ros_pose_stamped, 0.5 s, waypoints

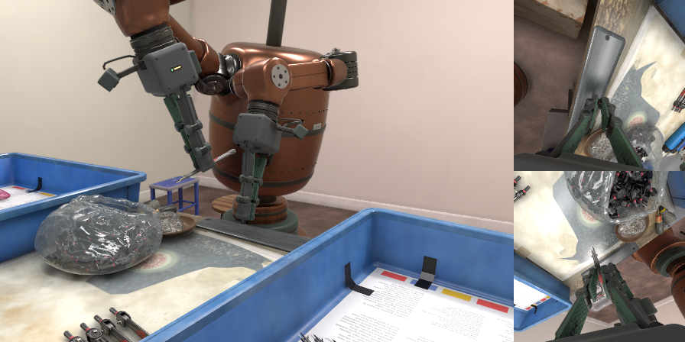R 566 -551 171, 3 37 -93, -100 7 0, 12. L 537 -438 51, 14 -29 -95, 42 -85 33, 10. Camera 1136 -856 289, -79 58 -21, 59 81 1
right_pose: {position: {x: 0.5658, y: -0.5508, z: 0.1711}, orientation: {x: -0.670, y: 0.718, z: 0.130, w: 0.140}}
right_gripper: {position: 0.0119}
left_pose: {position: {x: 0.5368, y: -0.4384, z: 0.0514}, orientation: {x: 0.961, y: 0.223, z: 0.035, w: 0.161}}
left_gripper: {position: 0.0096}

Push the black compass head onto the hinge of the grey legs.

right_pose: {position: {x: 0.5659, y: -0.5505, z: 0.1713}, orientation: {x: -0.670, y: 0.718, z: 0.130, w: 0.140}}
right_gripper: {position: 0.0000}
left_pose: {position: {x: 0.5603, y: -0.4257, z: 0.1582}, orientation: {x: 0.912, y: 0.080, z: 0.001, w: 0.401}}
left_gripper: {position: 0.0000}
